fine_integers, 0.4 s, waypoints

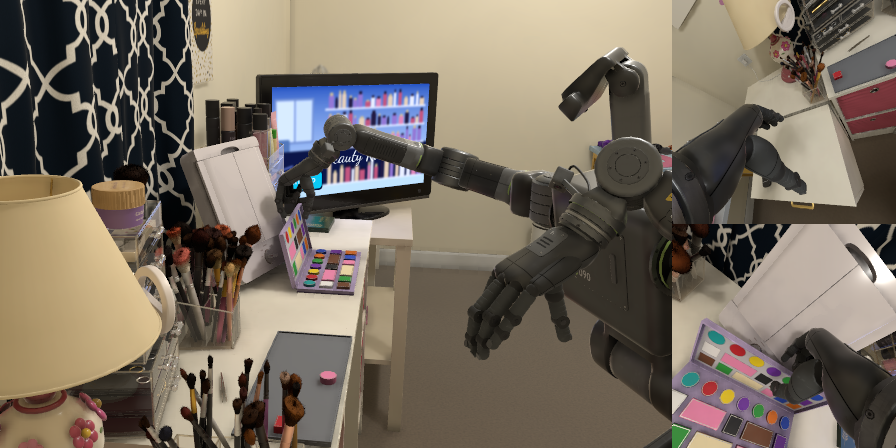R 549 -577 147, -1 1 -100, 94 -33 -1, 22, tips 15 21 124, 15 72 126, 6 44 74, -10 41 66, -22 39 59. L 444 306 228, 0 0 -100, -100 0 0, 96, tips 15 12 123, 21 -106 124, 4 -106 125, -13 -107 122, -28 -104 102. Camera 837 956 568, -24 -93 -28, -97 24 3
54897,-57734,14659,-25497,-18129,-17,2164,1465,2138,12445,1493,7241,12550,619,4364,7374,-1032,4051,6557,-2164,3900,5927,44424,30589,22791,22198,-22216,-16,9600,1508,1199,12309,2108,-10569,12422,399,-10623,12529,-1253,-10686,12156,-2815,-10440,10220

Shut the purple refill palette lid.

54926,-57874,12230,-25589,-18158,-26,2172,1476,2151,12447,1466,7293,12526,614,4366,7386,-992,4058,6523,-2129,3898,5883,44360,30594,22806,22200,-22214,-8,9600,1508,1198,12309,2108,-10569,12422,399,-10623,12529,-1253,-10686,12156,-2815,-10440,10220
